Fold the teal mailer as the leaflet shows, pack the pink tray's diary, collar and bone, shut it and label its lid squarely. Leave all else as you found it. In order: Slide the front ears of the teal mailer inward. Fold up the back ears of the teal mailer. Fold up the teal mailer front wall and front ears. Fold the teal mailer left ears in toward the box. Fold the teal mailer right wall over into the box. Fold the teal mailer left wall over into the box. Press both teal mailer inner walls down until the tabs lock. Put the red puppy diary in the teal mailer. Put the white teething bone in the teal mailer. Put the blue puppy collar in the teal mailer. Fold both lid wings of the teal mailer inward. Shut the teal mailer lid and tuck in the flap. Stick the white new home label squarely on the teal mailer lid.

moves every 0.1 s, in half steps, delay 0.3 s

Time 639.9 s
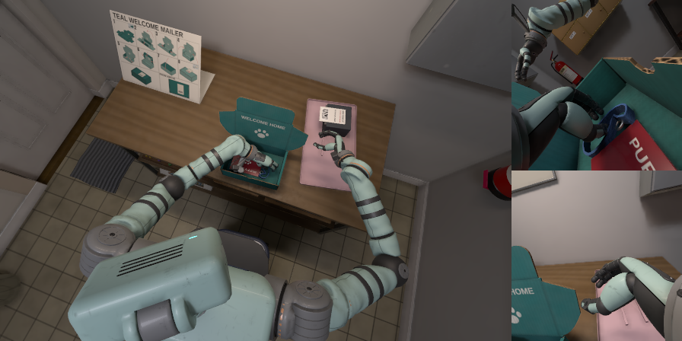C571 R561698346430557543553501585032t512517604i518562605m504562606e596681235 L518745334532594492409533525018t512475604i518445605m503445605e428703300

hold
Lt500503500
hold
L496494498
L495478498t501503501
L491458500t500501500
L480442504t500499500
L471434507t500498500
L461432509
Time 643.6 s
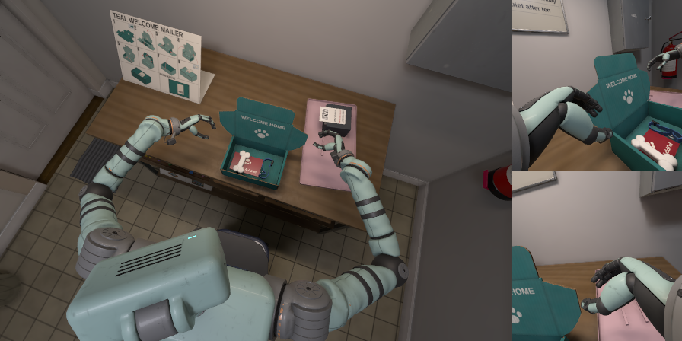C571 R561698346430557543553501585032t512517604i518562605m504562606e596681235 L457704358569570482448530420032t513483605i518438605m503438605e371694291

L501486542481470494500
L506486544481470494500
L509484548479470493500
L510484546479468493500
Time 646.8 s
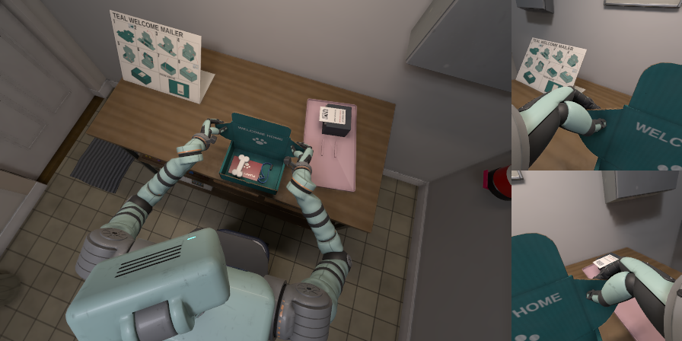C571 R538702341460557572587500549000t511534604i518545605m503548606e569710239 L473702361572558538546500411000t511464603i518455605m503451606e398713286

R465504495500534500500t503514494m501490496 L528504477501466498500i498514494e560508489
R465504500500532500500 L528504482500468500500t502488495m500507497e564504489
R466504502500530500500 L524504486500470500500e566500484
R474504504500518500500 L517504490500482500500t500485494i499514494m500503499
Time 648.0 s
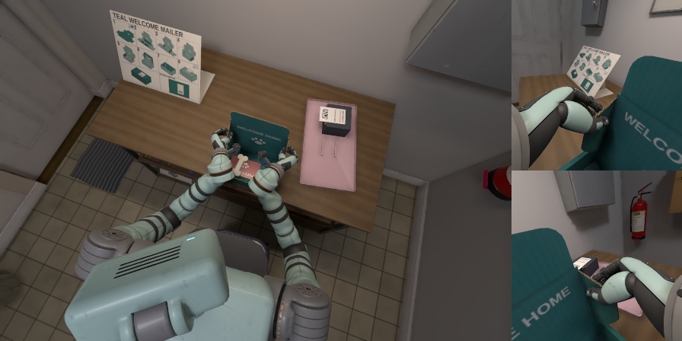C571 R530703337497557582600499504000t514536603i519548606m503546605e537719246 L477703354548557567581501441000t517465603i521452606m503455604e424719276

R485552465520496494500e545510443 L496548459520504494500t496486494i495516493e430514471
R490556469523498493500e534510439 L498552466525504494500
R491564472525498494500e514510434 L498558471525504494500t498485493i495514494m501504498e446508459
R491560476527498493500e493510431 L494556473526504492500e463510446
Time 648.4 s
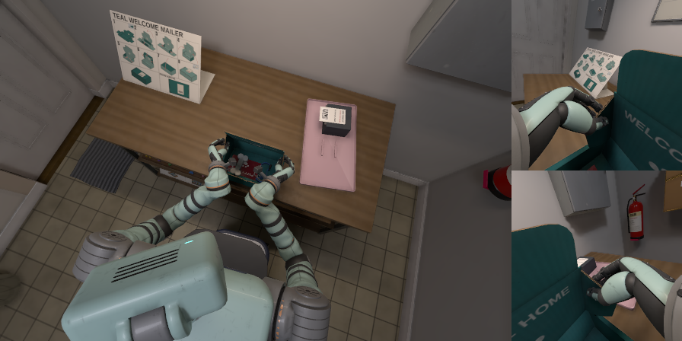C571 R528707328498549587600496504000t515536603i519547605m503547605e540722237 L474708345550549572581504441000t516465604i522452606m503456604e416722270

R490560478523498493500e461514426 L494556473525504494500t503484492i498512495e477508444
R493560482516498494500e431512423 L496556479518502495500e499508434
R496544489e425506438 L499540488508502497500e519508432
R499502502496496500500e450502474 L502496501497502501500e522504461
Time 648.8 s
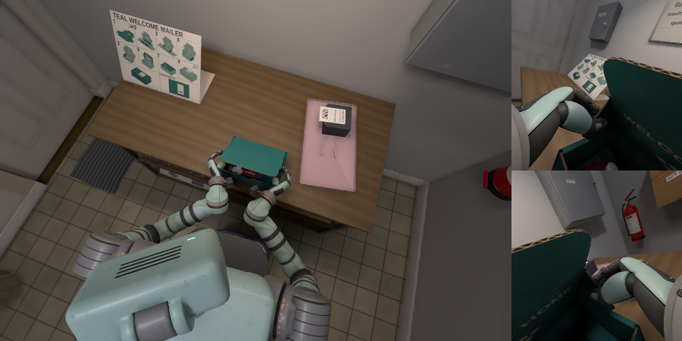C571 R527717323500532595599490503000t516536603i519547605m504546605e543725223 L473718340552533579581510442000t513465604i517454605m504456604e405725261

R503466512488498503500e473502506 L506460511489502504500
R504450520480500506500t500517492i497487495m500495498e473500525 L507448518480500506500
R504456520478498505500t500511496i498492497m500497499 L507454518480500506500t502489496i500506498m500502499
R500476511488498503500t500502499i500499500m500499500 L505472509489502504500t500498500i500501500m500501500
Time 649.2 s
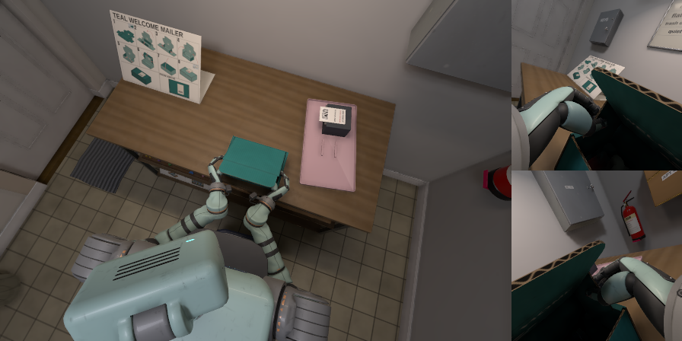C571 R526722321500526597599488503000t516535604i519547605m504545605e530726211 L472723337553527580581512442000t514466604i517454605m504456604e407726249

Rt500499500i501501500m500501500 Lt500501500i500499500m500499500
Rt500499500i501502500m500502500 Lt500502500i500499500m500498500
Rt500498500i501502500m500503500 L502498496500500500500i500498500m500497500
Rt500498500i501502500m500503500 Lt500503500m500497500
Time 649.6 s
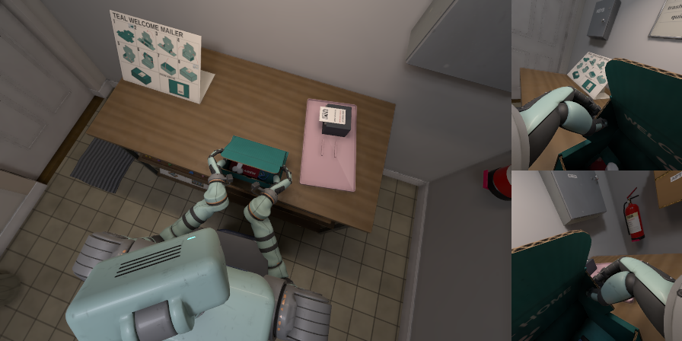C571 R527716324500537593600492504000t516534604i518548606m504545605e525726216 L473716341552537577580509441000t514467604i518453605m504455604e413726251

Rt499492500i500507499m500509500 L501498498t500507500i500493499m500492500
Rt498492500i500507499 Lt499508500i500492499
Rt498493500i499505499m500506500 Lm500494501
Rt498496500i499501500 Li500497501
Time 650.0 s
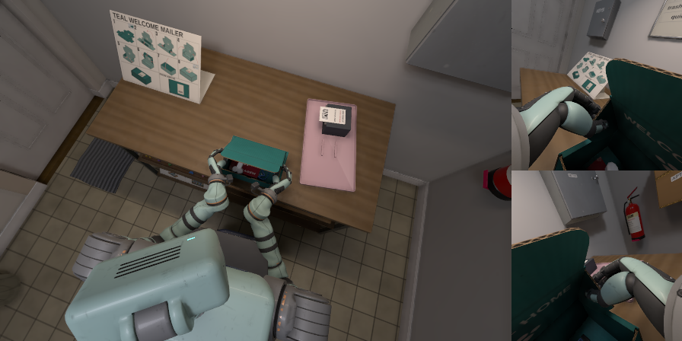C571 R527716324499537593600492504004t516532604i519551606m504548605e525726216 L473716340553537577580509441005t514468604i518451605m504452604e413726251

Li500500501
Rt499498500 Lt500501501
hold
Ri499500500
R501490492t500497500i499503500m500503500 L496490494t500503500i500497500m499496500
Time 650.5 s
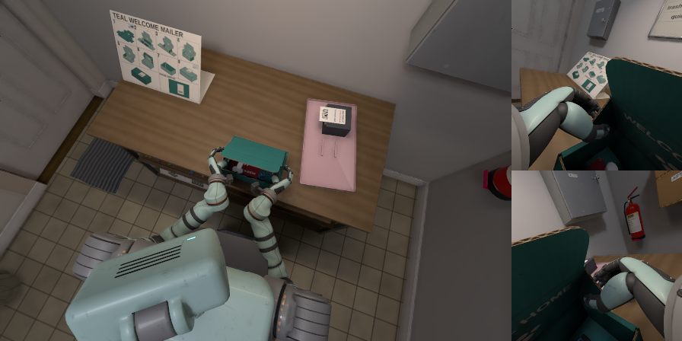C571 R527716324499537593600492504019t513524604i518556605m504556605e525726216 L473716340553537576580509441020t513476604i518444605m504445605e413726251

R502474475 L485474480
R505462460 L474462469i500498500
R509456451 L465458465500500500500m500499500
R521456448 L455456469
R537458446e523498462 L441456476e462498483
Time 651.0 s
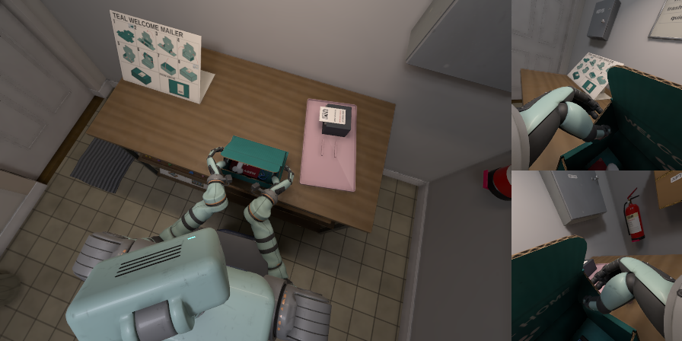C571 R527714322499537593600492504023t513521604i517558605m503558605e525726214 L472714339553537576580509441024t513479605i518442605m503442605e413726249

R540464454500500500500 L442464483e459498488
R522480475 L468480492
L492494499
hold
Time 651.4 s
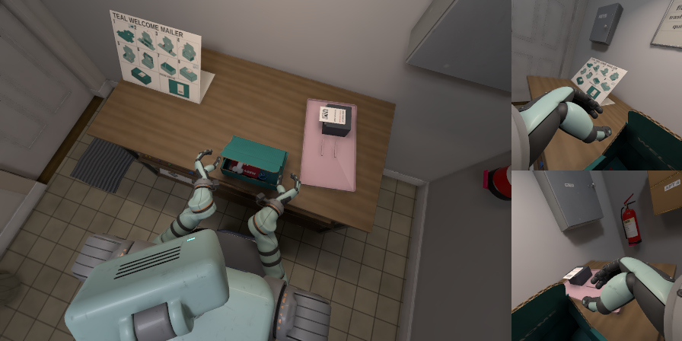C571 R532705311499537593600492505025t513521604i517559605m503559605e527726206 L461704332553538576580509441026t513480604i518442605m503441605e407726244

hold
hold
Rt500499501
Rt507503501i501507501m500502501
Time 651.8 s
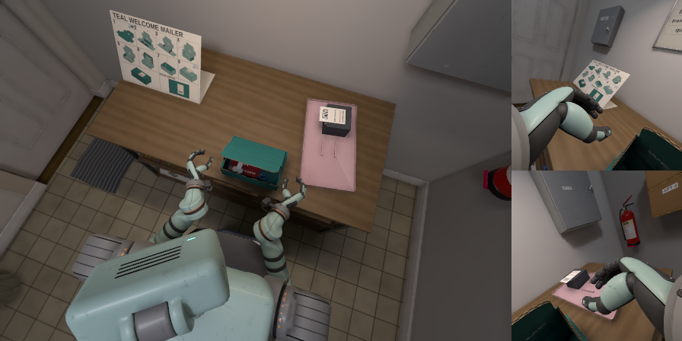C571 R535702308499537593600492505025t513521604i517559605m503559605e528726204 L457702331553537576580509441026t513480604i518442605m503441605e404726243

R501498498t529517496i502524499m500514504
Rt542534484i503546490m500539501
Rt537547470i504548481m500556489
Rt510553462i503538478m500550482
Rt492540470m500530483
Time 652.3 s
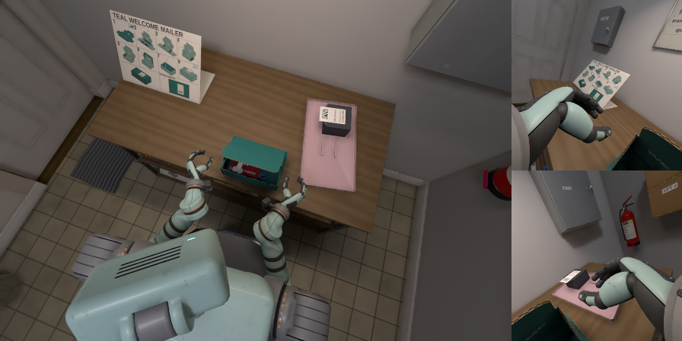C571 R535703308499537593600492504029t530527604i519573606m503566608e528726204 L457702331552537576580509441026t513480604i518442605m503441605e404726243

Rt488522484i501509491
Rt491507496i500504496m500508492
R498498499t496502499i500502498 L500498500t500502500i500499500m500499500
R482500496499496488500t498501499 L500506511491508496500t500507500i500493500m500493500
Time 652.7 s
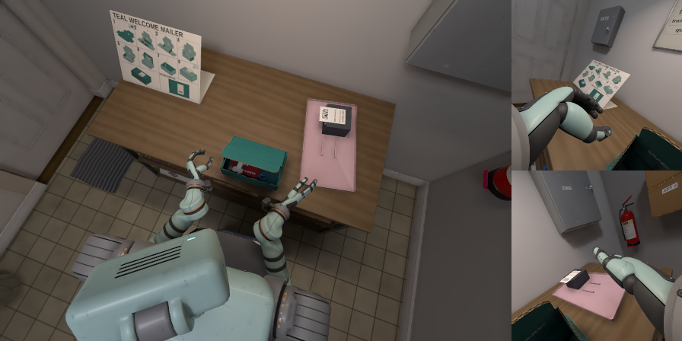C571 R535703308499537593600492504026t556579568i522617586m503620594e528726204 L457702331552537576580509441026t513480604i518442605m503441605e404726243

R460504491499492473500m500502498 L499516526480520491500t500512500i500488500m500488500e478496530
R448508488499488467500 L499522532475526491500t500517500i500484500m500484500e468494543
R447510487499488467500 L496522533474526490500t500519500i500482500m500482500e471492542
R450510489499488467500 L496522533474524489500t500518499i500484500m500482500e472492542
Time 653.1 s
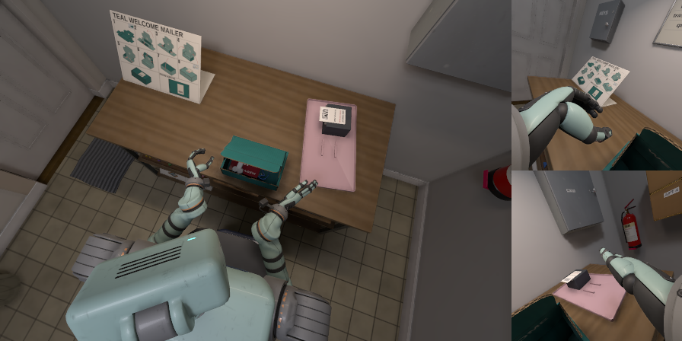C571 R532703307499538593599485506024t547587563i522620582m503628587e529726204 L458704333557540572577504437033t512483605i518438606m503438605e404726244

R452508490499488467500 L499520532474526489500t500515498i500489499m500485499e469488545
R452506490499488467500 L499520532474526490500i500492498e467484549
R455506489499488467500 L498520534475526491500m500496500e466480553
R455508489499486467500 L500520535474526490500m500499500e465478554
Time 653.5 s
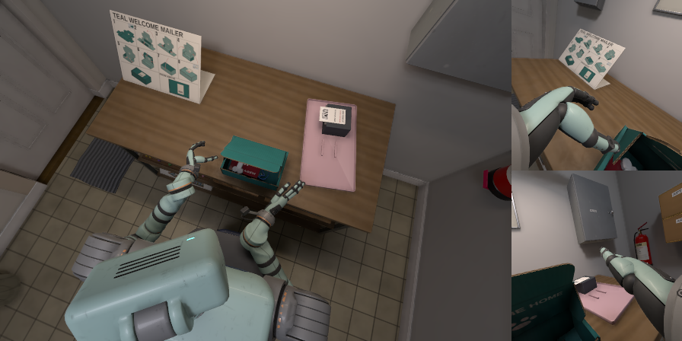C571 R521706305501538592591460515025t547587562i522620582m503628586e534725201 L458710340572546551563484424075t512504604i518417606m503417606e397724253

R455506489499486467500 L502516534474524489500e469474559
R457504489499488467500 L509514535474524489500
R461504489499488467500 L515512535474526490500
R461504489499488467500 L520508538474526489500
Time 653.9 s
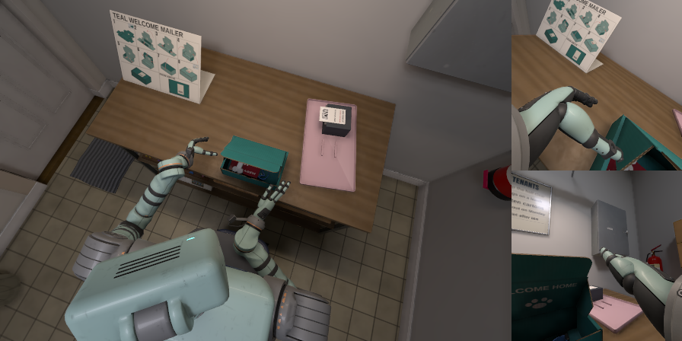C571 R510708303503538593576439523025t547587562i522620582m503628586e539725203 L458715348584548526545465418081t512510603i518415605m503410605e390720265

R461504489499488469500 L524506539476524489500
R464502493499488469500 L524506539475524491500
R464498497499488467500 L524508539474526490500
R467496505499488467500e520498539 L526508540474526489500
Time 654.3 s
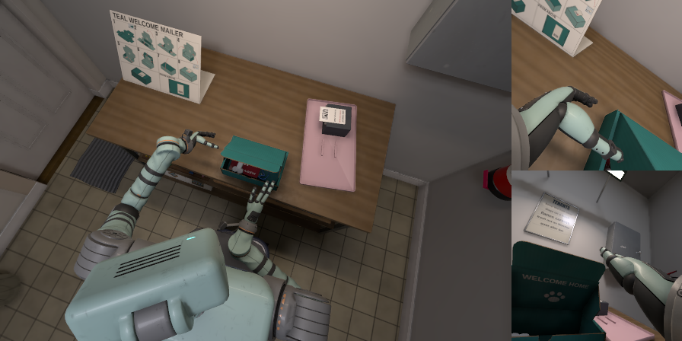C571 R501709301505538593555422529025t547587562i522620582m503628586e542725206 L462718356590543500526446420081t512511603i518415605m503411605e386714279

R470494513499488467500 L525508542476524489500
R473490521499488467500 L529508539475524491500
R476488524499488467500 L534506533475524491500
R477486527499486467500 L542504514480520491500
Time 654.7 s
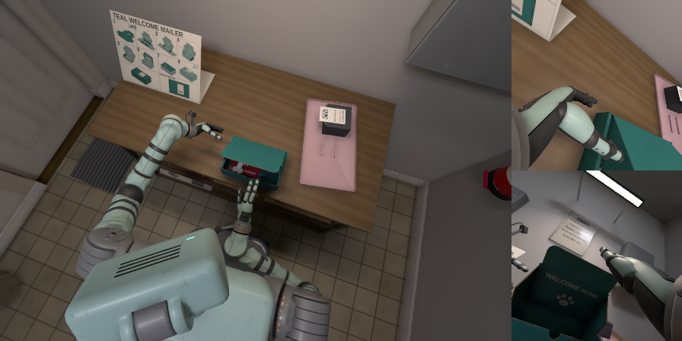C571 R493709301506537593531411533025t547587562i522620582m503628586e546725212 L467720364591533474506430429081t512511603i518414605m503411605e391706293

R477484527499486467500 L552504497484516493500
R475482526499488467500 L556502483486512496500
R477482527499488467500 L555500474488510497500
R476480529499488469500e517480560 L550500467493506497500
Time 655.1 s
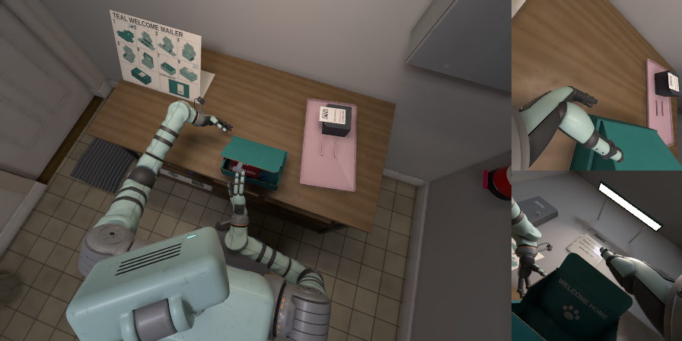C571 R488707308507536593504407535025t547587562i522620582m503628586e549723222 L476722369587520454488419443081t512511603i518414605m503411605e404698306

R477480531499488469500 L540500463498502499500
R487488538501490474500 L523498473
R498498545499494482500 L508496488
R502502534500496491500
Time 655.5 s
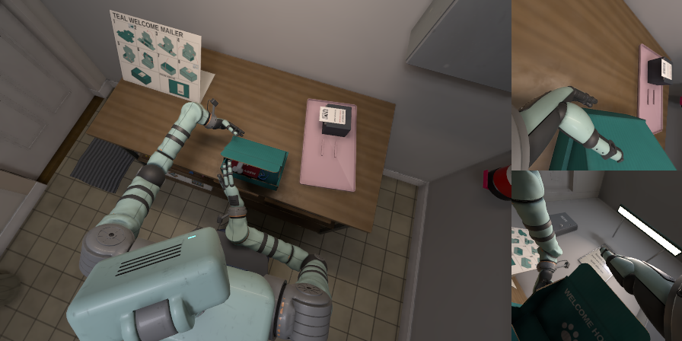C571 R482704314508534594477409535025t547587562i522620582m503628586e552720234 L487722363584514447483415450081t512511603i518414605m503411605e412696308

hold
hold
R500496496500500500500
hold
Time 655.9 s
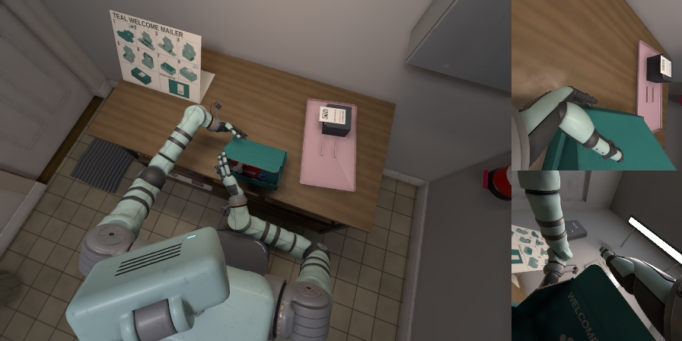C571 R482704323508533594465413534025t547587562i522620582m503628586e554716243 L489722361584514447483415450081t512511603i518414605m503411605e412698306

hold
hold
hold
hold
hold
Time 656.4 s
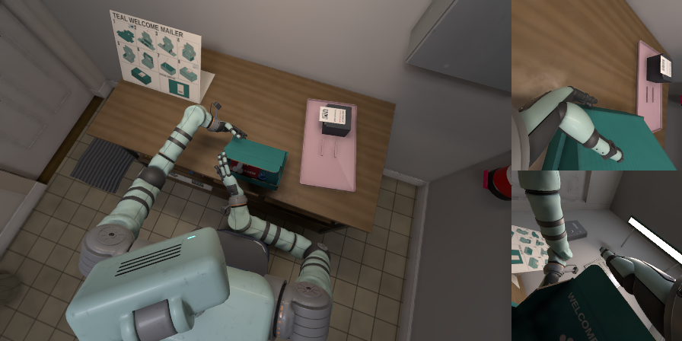C571 R481703322508534594465413534025t547587562i522620582m503628586e555716243 L489722361584514447483415450081t512511603i518414605m503411605e412698306

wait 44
R508510508 L500498496504500500500
R512522516 L499498493510498498500
R510524513503498499500
R502524505505498498500
R499528497505498498500 L499496497
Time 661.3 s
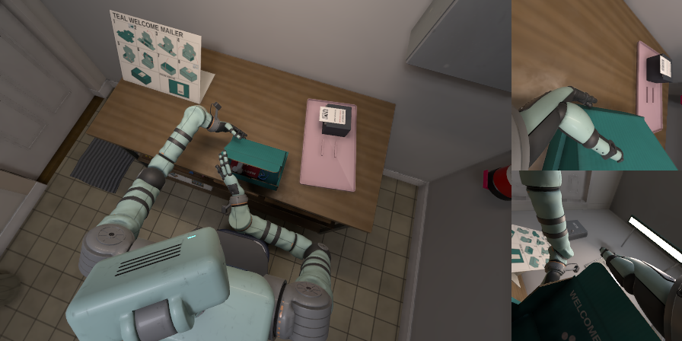C571 R483705324508533594465413534025t547587562i522620582m503628586e555716243 L489723361584515448483416448081t512511603i518412605m503411605e412698306

R499532493e501500498
R500538491i501499501e499502497
R501542494500500500500i501497503
R500548500i500496505
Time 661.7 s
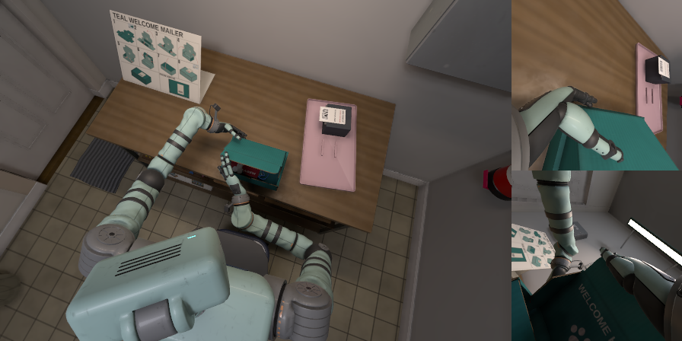C571 R483711325507530595464412531026t547587562i522622580m503628586e556716243 L489723361584516449483418446081t512511603i518412605m503411605e411700305

R505550509496500500500i500496505m501499502 Lm498503501
R510548522491502500500m500499502
R512544532486502502500 L501502494502500501500m494509502
R510542522475502506500i499492511m499494509 L499504488511504500500m492513503
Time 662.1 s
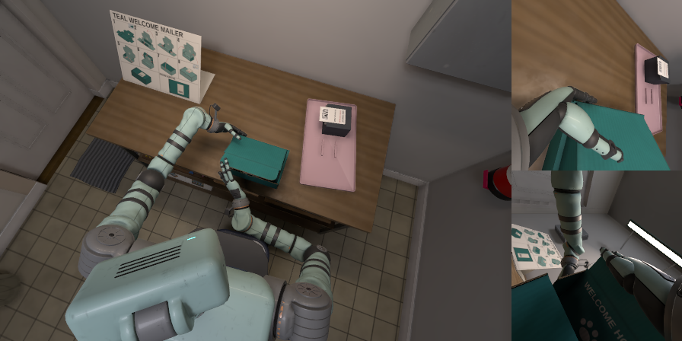C571 R482720323506528596463411529029t547587562i523625575m504632581e555717241 L489722361585516449482418446081t512511603i518412605m508405604e411700305

R503538503465504509500i498491512m499493510 L496506485522506499500m491514503
R498524486465504509500i499492510m499494508e498506484 L497504483526506496500m493512503
R495512478465502509500i498492509m499494507 L497502483523504497500m495510502
R495510478465502511500i498493507m499493508 L499500488514502498500
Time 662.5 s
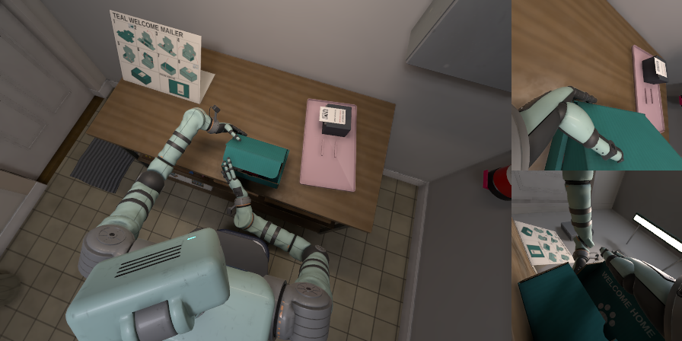C571 R484730326504538592466414537028t547587562i523623577m504632581e554717241 L489723360584519449481423439081t512511603i518412605m506407604e411701304

R494510480466500511500 L500500491507502499500t497498501m497507501
R493512482469500510500i499499501m499494507 L500504491513504499500m498506501e503514484
R495514482470500508500i501504496m499493508 L499506488525504498500t498498501
R495512482473502507500i501506494 L499504488519502497500t498497501
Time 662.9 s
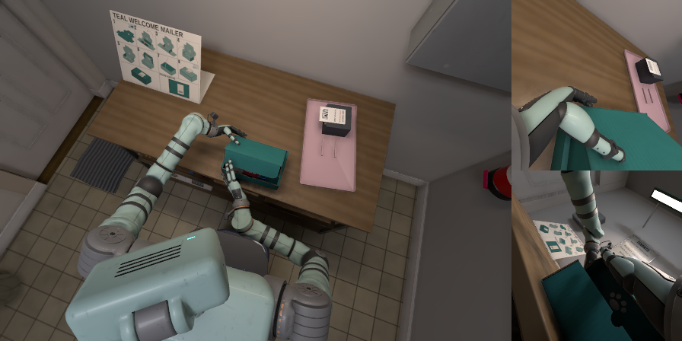C571 R482734321502559581472423557023t547587562i522615587m504631584e553719237 L488724358583525450477433429081t514512603i518412605m502411606e408705300

R494512480473502507500m498493507 L500502491509502500500m499504500
R492518479469500510500m498493507e495502496 L500504489516504498500t497497501
R493520477467500510500e497502497 L499508487528504497500m499504500
R495514478473500507500m497494505 L497508488529504498500m500504500
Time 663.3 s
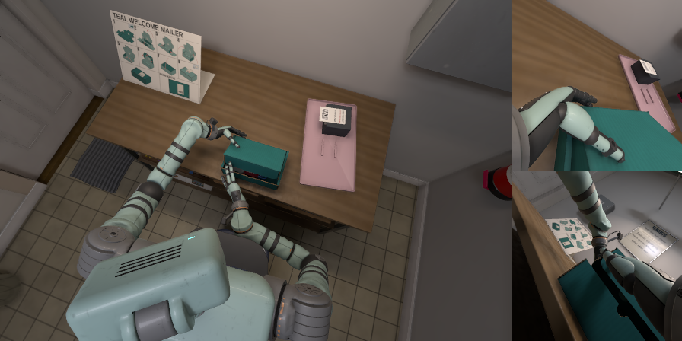C571 R481737317497573568477433571024t547587562i522619583m505629585e553720234 L488725357582530452475443422081t513511603i518412605m502412606e408708296

R494506480480500506500 L499508488525504498500
R493498477 L499510488527502499500m500503500
R491492472496502500500m496499501 L499510488530502496500t497499500
R490490467m496501499 L500512489531502494500m499502501
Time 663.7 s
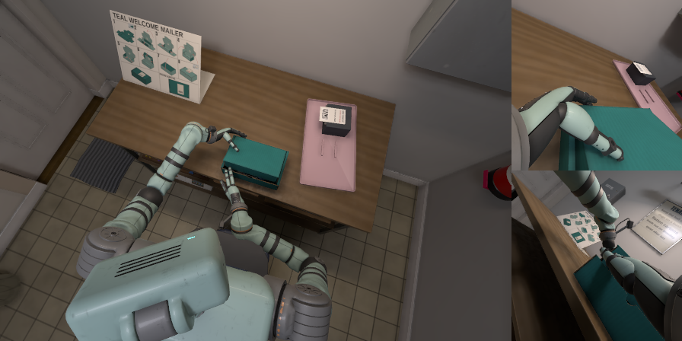C571 R479741311492584553480446582022t547587562i522620582m505624590e552721232 L487726356582537456472460413081t513510604i518412605m503412605e407711292

R495488467m500504496 L501512494531500494500t495499500m500500501
R520474476504504502500m502505495e514498482 L502512496525500494500
R545460487505508502500e532492482 L502514496516500494500t495498500m500499500
R556454492507508503500m501503498e536490479 L501514498t495498500m501497499
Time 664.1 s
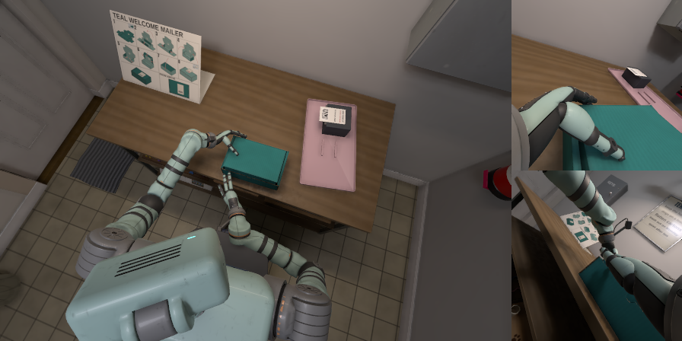C571 R477741306492586551481449584021t547587562i522620582m502622592e550722228 L487729355582543462469477408081t515511603i518412605m503413605e407715286

R558452493510508502500m501502498e537488477 L501514498t495498500
R558452493510510502500m500502499e537488477 L501510498
R558454493508510501500e534486478 Lt492496501
R558454493508510501500e534484478 Lt491496500
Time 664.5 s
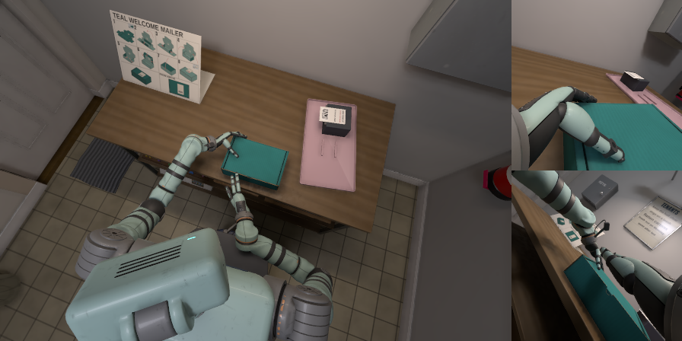C571 R485733303493584554485446583024t547587562i522620582m503627587e556721223 L487732355584544468469490406081t514511603i518412605m503413606e408717282

R556454492508510501500m500500499e534482478 Lt490495500
R556454492508510501500m500499500e534482478 Lt489495500i500498499
R553458495508508501500 Lt489494500m499500500
R532472497506506501500m500499500 Lt489494500
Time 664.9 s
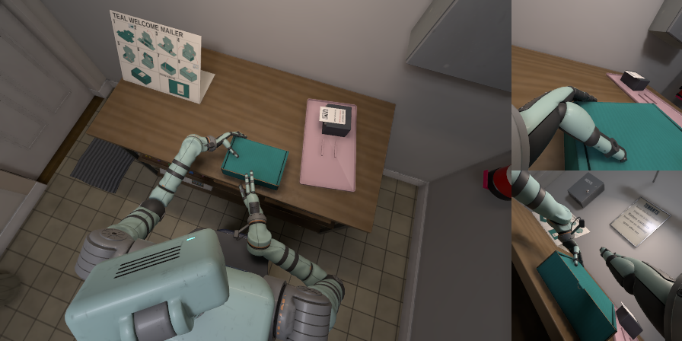C571 R499722301496580560493440579025t547587562i522620582m503629586e564718218 L487732355584544467469490406081t516512603i518412605m504410605e408717283

Rm500499500 Lt488493500
Rm500499500 Lt489492501i500497499
Rm500504495 Lt490491501
R500498500 Lt487490501
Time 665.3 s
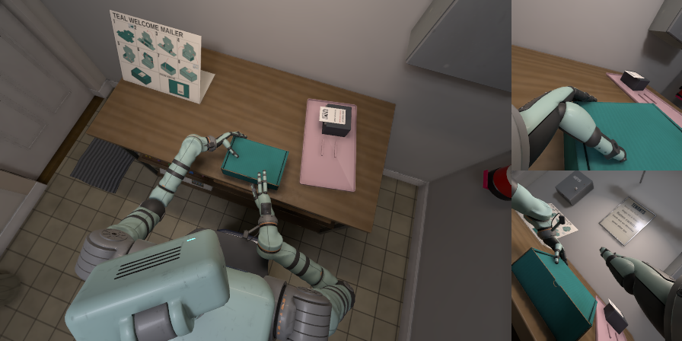C571 R508715300498577564497436577023t547587562i522620582m504626590e570714214 L487732355584544467469489406081t516512602i518412605m503410605e408717283

Lt489490501i500499500
R502498501 Lt488491500i500501500
Lt488492500
R502498501 Lt488493499
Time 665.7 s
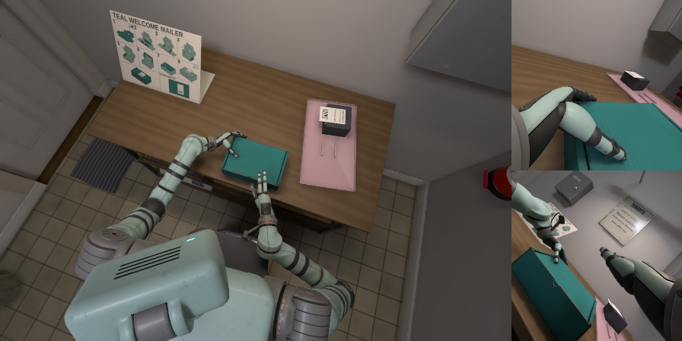C571 R508715300499577564497436577023t547587562i522620582m504625590e570714214 L487732355584544467469489406081t516512603i518410604m503410605e408717283

Rm500499500 Lt491494500
Rm500503497 Lt488494499
Lt489494500
Lt490494500
Rm500500499 Lt492494500
